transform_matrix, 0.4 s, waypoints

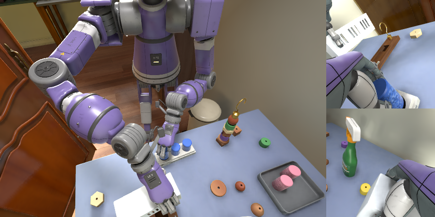R 580 13 199, -9 23 -97, 93 36 0, 63, tips 15 7 124, 21 85 125, 4 86 125, -13 86 122. L 394 7 97, 15 -6 -99, -91 37 -16, 36, tips 15 -20 124, 24 -70 125, 6 -70 125, -10 -42 56. Base. Camera 717 -2 747, -65 3 -76, 7 100 -2
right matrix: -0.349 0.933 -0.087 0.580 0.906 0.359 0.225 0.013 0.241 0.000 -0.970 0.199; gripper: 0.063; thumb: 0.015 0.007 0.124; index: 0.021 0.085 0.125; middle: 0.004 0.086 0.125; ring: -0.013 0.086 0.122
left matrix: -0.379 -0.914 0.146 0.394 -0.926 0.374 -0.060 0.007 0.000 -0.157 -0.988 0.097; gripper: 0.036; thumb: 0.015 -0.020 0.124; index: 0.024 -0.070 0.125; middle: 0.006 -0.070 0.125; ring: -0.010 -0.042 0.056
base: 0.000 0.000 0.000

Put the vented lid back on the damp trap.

right matrix: -0.349 0.933 -0.086 0.580 0.906 0.359 0.224 0.013 0.240 0.000 -0.971 0.199; gripper: 0.048; thumb: 0.017 0.057 0.110; index: 0.021 0.055 0.119; middle: 0.004 0.069 0.122; ring: -0.012 0.080 0.121
left matrix: -0.379 -0.917 0.126 0.395 -0.925 0.375 -0.056 0.007 0.004 -0.137 -0.991 0.070; gripper: 0.021; thumb: 0.018 -0.051 0.114; index: 0.022 -0.054 0.121; middle: 0.005 -0.056 0.120
